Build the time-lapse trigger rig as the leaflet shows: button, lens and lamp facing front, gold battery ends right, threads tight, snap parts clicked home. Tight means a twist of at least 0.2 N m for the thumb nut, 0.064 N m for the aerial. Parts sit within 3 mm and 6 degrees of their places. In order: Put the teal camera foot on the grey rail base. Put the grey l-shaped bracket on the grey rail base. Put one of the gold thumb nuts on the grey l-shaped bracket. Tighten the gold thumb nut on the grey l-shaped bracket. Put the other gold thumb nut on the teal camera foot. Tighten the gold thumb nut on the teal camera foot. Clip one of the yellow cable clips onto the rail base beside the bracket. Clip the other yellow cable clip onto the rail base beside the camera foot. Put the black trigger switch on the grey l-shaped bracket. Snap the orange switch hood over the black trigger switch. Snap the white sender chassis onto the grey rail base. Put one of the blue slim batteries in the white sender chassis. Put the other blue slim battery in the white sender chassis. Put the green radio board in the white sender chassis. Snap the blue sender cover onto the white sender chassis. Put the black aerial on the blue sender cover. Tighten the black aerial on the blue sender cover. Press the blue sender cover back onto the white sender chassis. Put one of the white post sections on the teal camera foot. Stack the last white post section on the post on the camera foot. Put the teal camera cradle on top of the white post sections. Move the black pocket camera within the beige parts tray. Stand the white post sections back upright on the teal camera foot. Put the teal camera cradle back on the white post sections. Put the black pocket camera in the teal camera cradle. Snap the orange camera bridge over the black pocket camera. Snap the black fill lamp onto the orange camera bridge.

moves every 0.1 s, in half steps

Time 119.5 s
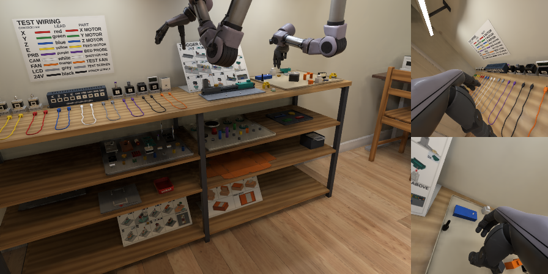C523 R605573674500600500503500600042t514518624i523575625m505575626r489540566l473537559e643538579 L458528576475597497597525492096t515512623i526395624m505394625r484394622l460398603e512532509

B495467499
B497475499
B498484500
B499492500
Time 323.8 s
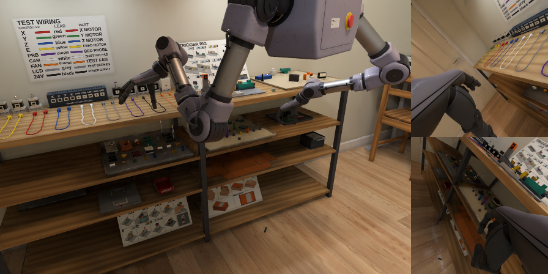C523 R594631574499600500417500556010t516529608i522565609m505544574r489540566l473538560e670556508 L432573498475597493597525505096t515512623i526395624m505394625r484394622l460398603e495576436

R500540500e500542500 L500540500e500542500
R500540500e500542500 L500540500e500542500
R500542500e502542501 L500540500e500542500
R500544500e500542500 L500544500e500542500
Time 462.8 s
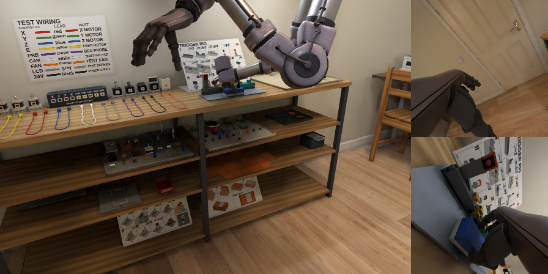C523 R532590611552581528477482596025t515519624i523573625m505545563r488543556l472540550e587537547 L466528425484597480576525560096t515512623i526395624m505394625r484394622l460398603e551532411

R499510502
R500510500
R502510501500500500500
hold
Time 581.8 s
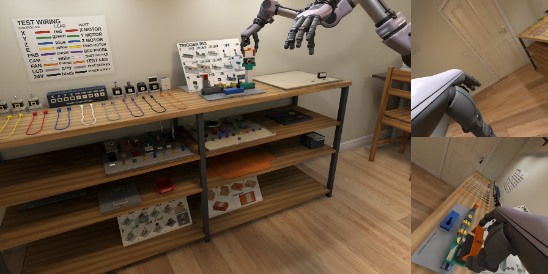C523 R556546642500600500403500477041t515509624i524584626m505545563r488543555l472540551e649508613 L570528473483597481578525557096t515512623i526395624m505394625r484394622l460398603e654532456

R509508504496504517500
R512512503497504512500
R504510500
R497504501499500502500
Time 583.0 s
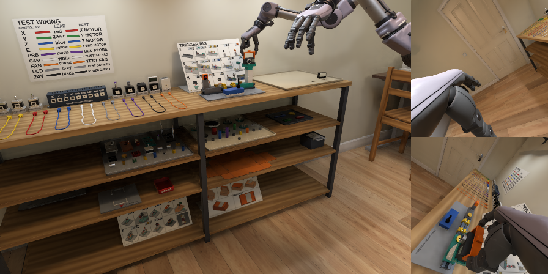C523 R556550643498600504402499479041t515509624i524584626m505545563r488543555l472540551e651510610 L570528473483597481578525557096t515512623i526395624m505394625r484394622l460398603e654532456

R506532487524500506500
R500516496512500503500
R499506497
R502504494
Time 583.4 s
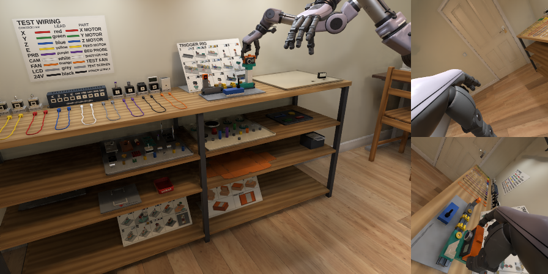C523 R556554641495599515402498478041t515509624i524584626m505545563r488543555l472540551e653515606 L570528473483597481578525557096t515512623i526395624m505394625r484394622l460398603e654532456

hold
R501502498
R500504500
R501504503498500499500
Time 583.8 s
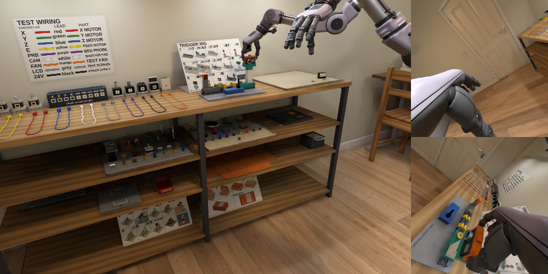C523 R556555641495599515402498478041t515509624i524584626m505545563r488543555l472540551e654515605 L570528473483597481578525557096t515512623i526395624m505394625r484394622l460398603e654532456

R499502502
R499502502498500499500
hold
hold
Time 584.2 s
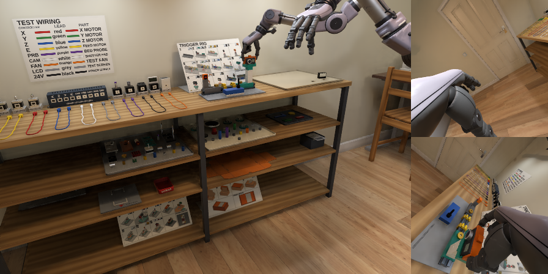C523 R556555641496599514402499478041t515509624i524584626m505545563r488543555l472540551e653515606 L570528473483597481578525557096t515512623i526395624m505394625r484394622l460398603e654532456

R500500504491500499500
R499502509483498496500
R498504511485498497500
R500506504491500499500
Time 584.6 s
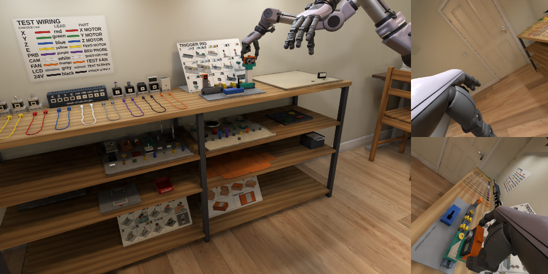C523 R556556642497600506403499478041t515509624i524584626m505545563r488543555l472540551e652512609 L570528473483597481578525557096t515512623i526395624m505394625r484394622l460398603e654532456

R500508500
R500508500498500499500
R501508498
hold
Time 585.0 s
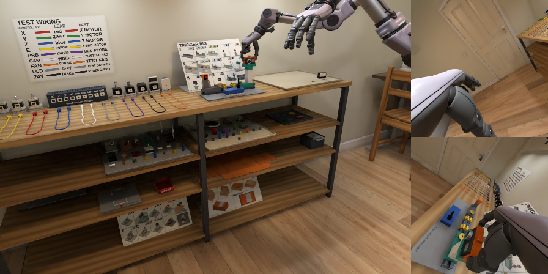C523 R556556642498600504402499478041t515509624i524584625m505545563r488543555l472540551e651511610 L570528473483597481578525557096t515512623i526395624m505394625r484394622l460398603e654532456

R501502498
R501498498
R501498498
hold
R500498500
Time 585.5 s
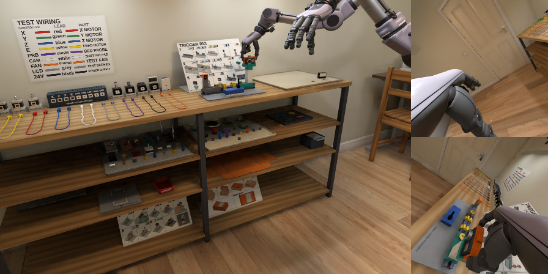C523 R556556642498600504402499478041t515509624i524584626m505545563r488543555l472540551e651511610 L570528473483597481578525557096t515512623i526395624m505394625r484394622l460398603e654532456

hold
hold
R500496500
hold
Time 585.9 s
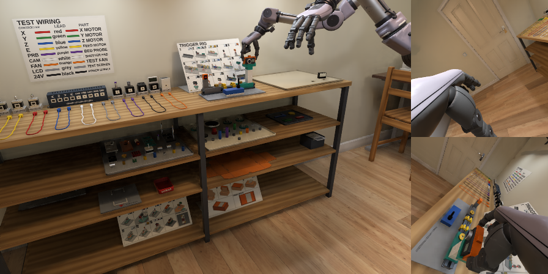C523 R556556642498600504402499478041t515509624i524584626m505545563r488543555l472540551e651511610 L570528473483597481578525557096t515512623i526395624m505394625r484394622l460398603e654532456

R500496500
hold
hold
hold
R496502502497500498500
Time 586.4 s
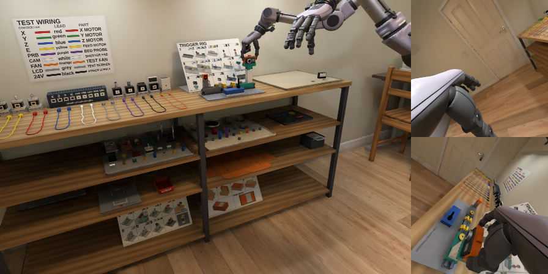C523 R556555642498600504402499478041t515509624i524584626m505545563r488543555l472540551e651511610 L570528473483597481578525557096t515512623i526395624m505394625r484394622l460398603e654532456

R495506504493500496500
hold
hold
hold
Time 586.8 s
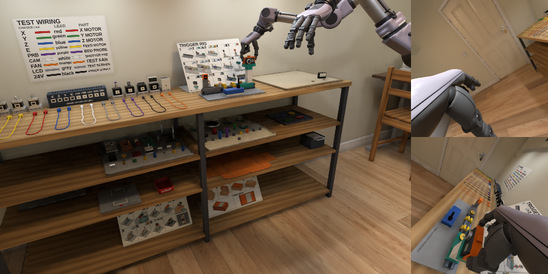C523 R556556642500600501402500478041t515509624i524584626m505545563r488543555l472540551e649509611 L570528473483597481578525557096t515512623i526395624m505394625r484394622l460398603e654532456

hold
Rt504523497i498478497l500501500
Rt501508500i499493500l500501500
Rt500499500i500501500l500499500
Rl500499500
R500500500
Rt500499500i500501500
Rt500498500i500502500
Rt500493500i500506500m500499503r500499503l500499502
Rm500500506r500499505l500499504
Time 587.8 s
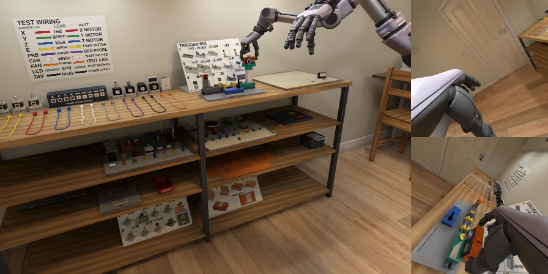C523 R556556642500600501402500478050t515502624i524590626m505544565r488542557l473539552e649509611 L570528473483597481578525557096t515512623i526395624m505394625r484394622l460398603e654532456

Rt500496500m500500506r500499506l500499506
Rm500500506r500499506l500499505
Rm500499505r500499505l500499504
Rm500499504r500499504
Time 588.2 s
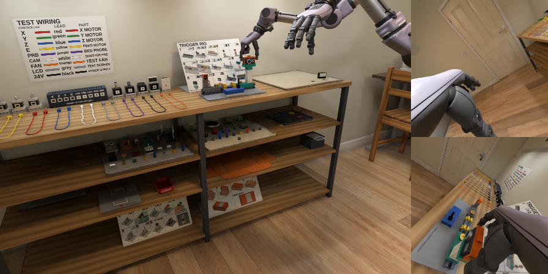C523 R556556642500600501402500478053t515500624i525592626m505544572r489541564l473537558e649509611 L570528473483597481578525557096t515512623i526395624m505394625r484394622l460398603e654532456

Rl500500502
R500496500
R500478500
R502456501
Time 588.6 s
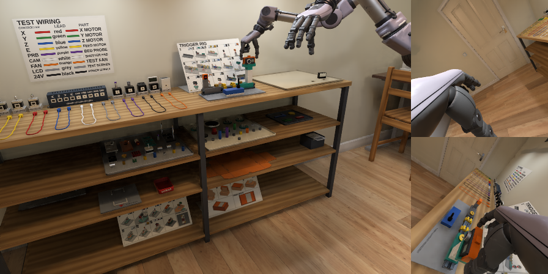C523 R556553642499600501402500478053t515500624i525592626m505543574r489540566l473537560e649509611 L570528473483597481578525557096t515512623i526395624m505394625r484394622l460398603e654532456

R505432503500502500500
R515426507498508499500
R541448517498520499500
R568482527498530499500
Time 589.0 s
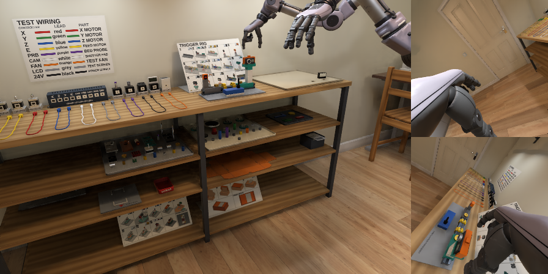C523 R562540645499600501401499488053t515500624i525592626m505543574r489540566l473537560e653511613 L570528473483597481578525557096t515512623i526395624m505394625r484394622l460398603e654532456

R583500530498536499500
R582504532500538500500
R585512534500540500500
R587520535498538499500
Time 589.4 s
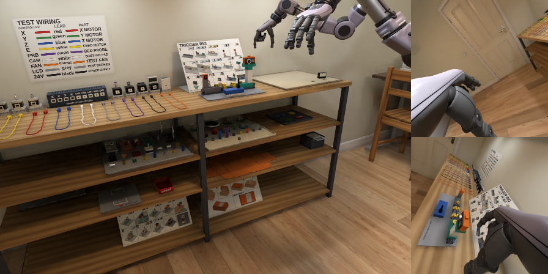C523 R580542652499600501401499517053t515500624i525592626m505543574r489540566l473537560e670522617 L570528473483597481578525557096t515512623i526395624m505394625r484394622l460398603e654532456

R589526536498538499500
R587530535498538499500
R590534534500538500500
R590536537501538498500
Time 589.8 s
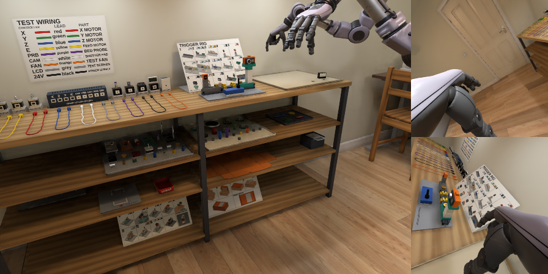C523 R599548659499600500410499544053t515500624i525592626m505543574r489540566l473537560e691527622 L570528473483597481578525557096t515512623i526395624m505394625r484394622l460398603e654532456

R589536536498538499500
R587536535498536499500
R591538535500538500500
R591538535500538500500
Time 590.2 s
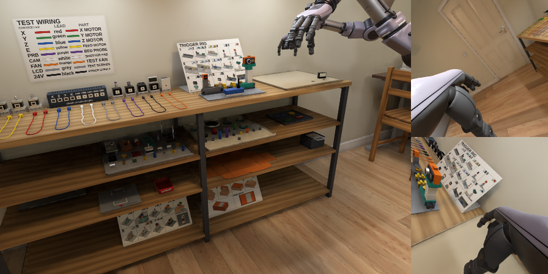C523 R618556667499600500426499567053t515500624i525592626m505543574r489540566l473537560e712526628 L570528473483597481578525557096t515512623i526395624m505394625r484394622l460398603e654532456

R590536537500538500500
R590534537498538499500
R591536535498538499500
R589538536500538500500
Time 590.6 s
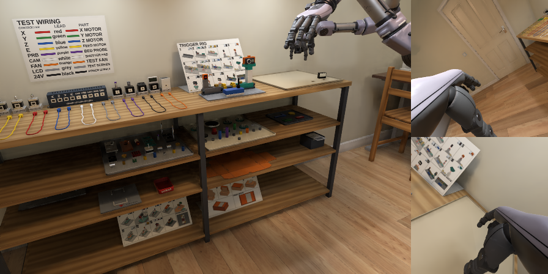C523 R638564675499600500447500585053t515500624i525592626m505543574r489540566l473537560e730517635 L570528473483597481578525557096t515512623i526395624m505394625r484394622l460398603e654532456

R589536536501538498500
R591536535499540497500
R590536537500538500500
R590538537500538500500
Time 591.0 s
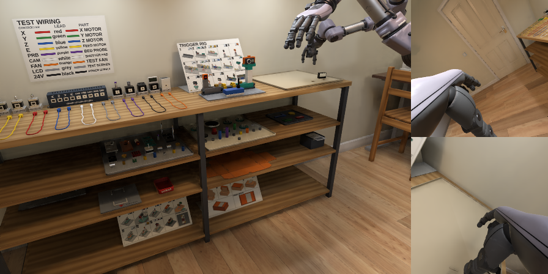C523 R657572683499600500473500596053t515500624i525592626m505543574r489540566l473537560e742507640 L570528473483597481578525557096t515512623i526395624m505394625r484394622l460398603e654532456

R591536535498538499500
R590534534498538499500
R589534536500538500500
R579534532501534498500
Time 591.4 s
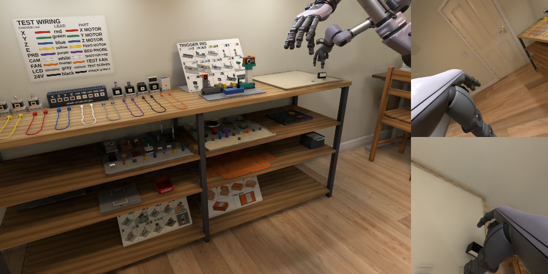C523 R676579690499600499501501600053t515500624i525592626m505543574r489540566l473537560e748497644 L570528473483597481578525557096t515512623i526395624m505394625r484394622l460398603e654532456

R557536523501526498500
R533534512500514500500
R511520502500506500500
R504506500
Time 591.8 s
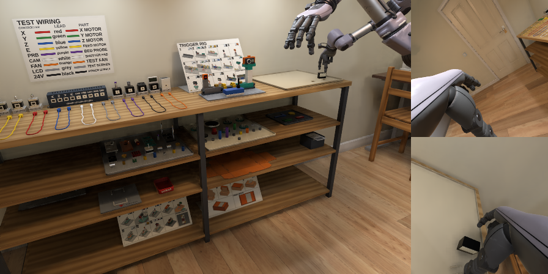C523 R682585692499600499510501599053t515500624i525592626m505543574r489540566l473537560e750500642 L570528473483597481578525557096t515512623i526395624m505394625r484394622l460398603e654532456

R500500500
hold
R499504502t501501500i500498500
R498516503500502500500t500505500i499494500
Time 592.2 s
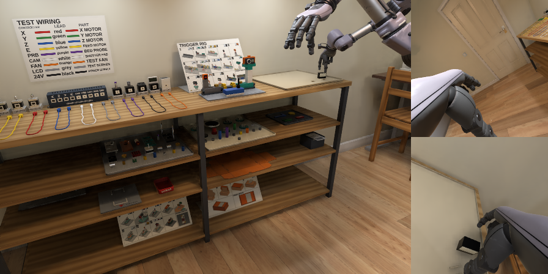C523 R682585693500600500510500599052t515501625i525591626m505543574r489540566l473537560e749500641 L570528473483597481578525557096t515512623i526395624m505394625r484394622l460398603e654532456

R496532502500504500500t500508500i499491500
R498538499t500510500i499490500
R499532497t500511500i499490500
R500518500t500510500i499489500
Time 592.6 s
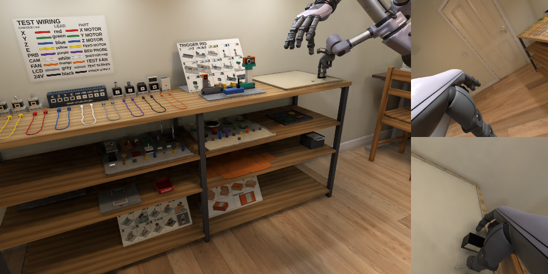C523 R682592693500600499512501599033t515513625i523578626m505543574r489540566l473537560e747509635 L570528473483597481578525557096t515512623i526395624m505394625r484394622l460398603e654532456

R500506500t500509500i500495500
Rt500502500
Rt500507499i499489498m500500499r500500499l500500499
Rt500498500i500498500m500500501r500499500l500501500
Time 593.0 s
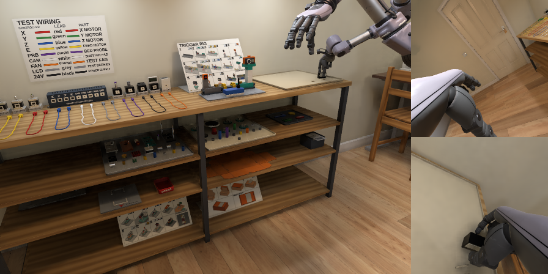C523 R682592693500600500512500599021t515520624i522569625m505544573r489540566l473538559e746510634 L570528473483597481578525557096t515512623i526395624m505394625r484394622l460398603e654532456

Rt500501500i500499500r500500501l500500501
R500500500500498500500t500503500i500499501m500500501r500500501l500500501
R500500500500494500500t500508500i499493500
Rt500511500i499490500
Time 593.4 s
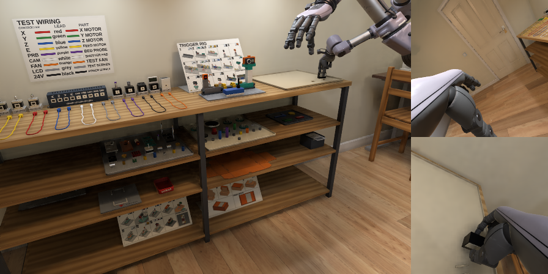C523 R682593693500600500509500600015t515524624i522566626m505543575r489540566l473538560e747509635 L570528473483597481578525557096t515512623i526395624m505394625r484394622l460398603e654532456

Rt500511500i499489500
Rt500511500i500495500
Rt501505499i500495498r500500499l500500499
Rt502514495i499484493m500500497r500500497l500500497
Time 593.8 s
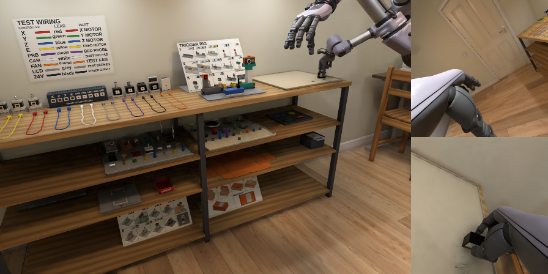C523 R682592693500600500509500600008t514530625i522562626m505543575r489540566l473538560e747509635 L570528473483597481578525557096t515512623i526395624m505394625r484394622l460398603e654532456

R500498500t504523490i498474488
R496480500t504526489i498474487m500500497r500500497l500500497
R489462498t505528489i498473487m500500497r500500497l500500498
R465456487t506527490m500500497r500500497l500500498
